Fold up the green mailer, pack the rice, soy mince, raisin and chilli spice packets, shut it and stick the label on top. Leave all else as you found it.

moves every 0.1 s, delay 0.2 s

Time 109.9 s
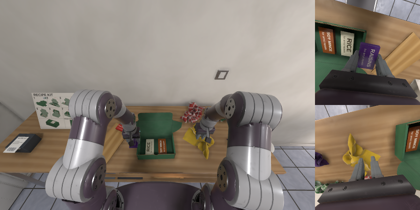C544 R567664345500600507400500500022e557554297 L465672341500600500400500497049e460557303

hold
hold
L526502505
L551506510
L555518511
L544530510
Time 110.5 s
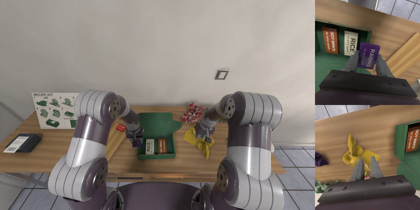C544 R568664346500600507400500500022e558554298 L469673342500600500400500497049e463557304

L525541507
L508546504
L500540501
L498530499
L499516498
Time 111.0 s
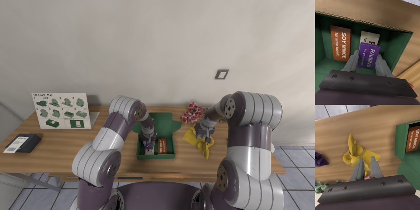C544 R567664345500600507400500500022e557554297 L488692347499600499400499497049e476572315

L499504498501500499511
hold
L499499499500500500500
hold
L499495499
